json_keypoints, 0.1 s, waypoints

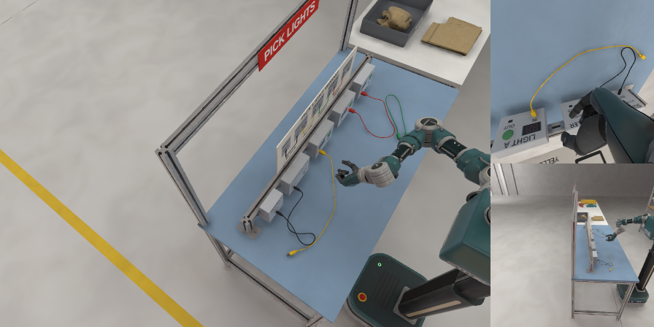R 516 -102 1053, 80 -49 -34, -1 55 -83, 16, tips 15 25 124, 15 69 126, 7 44 74, -10 41 66, -22 39 59. Base. Camera 369 608 2252, 36 -36 -86, -80 -59 -9
{"arm": {"points": [419.7, -43.1, 1093.7, 516.4, -111.7, 1067.9, 515.8, -91.7, 1037.8], "thumb": [14.7, 25.1, 124.3], "index": [15.1, 68.9, 125.7], "middle": [6.6, 43.5, 74.0], "ring": [-10.0, 40.6, 66.4], "little": [-21.7, 39.4, 59.3]}, "base": [0.0, 0.0, 0.000]}

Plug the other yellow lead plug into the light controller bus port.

{"arm": {"points": [419.2, -40.6, 1092.2, 514.9, -110.8, 1066.3, 514.8, -89.5, 1035.4], "thumb": [14.8, 25.0, 124.0], "index": [14.9, 68.5, 125.7], "middle": [6.5, 43.6, 74.2], "ring": [-10.0, 40.6, 66.6], "little": [-21.5, 38.9, 59.7]}, "base": [-0.1, 0.0, 0.000]}
